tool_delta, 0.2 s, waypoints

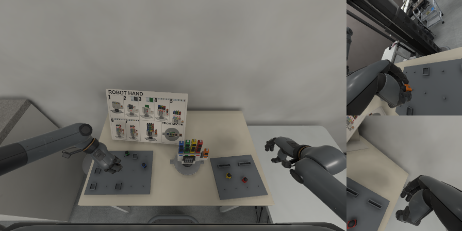R 424 623 267, 0 100 -1, 1 1 100, 33, tips 17 22 124, 26 71 125, 6 72 124, -13 40 67. L -268 694 247, 21 96 20, -70 0 72, 18, tips 17 -29 123, 25 -64 124, 6 -63 124, -13 -40 59. Base. Head 0 53. Camera 800, 0 79 61, 100 0 0

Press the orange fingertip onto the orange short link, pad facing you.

R500500500500500500501t500500500i500499500m500499500r500500500 L447466479491499470485t501489497i499506498m500505498r500500498 B500500500
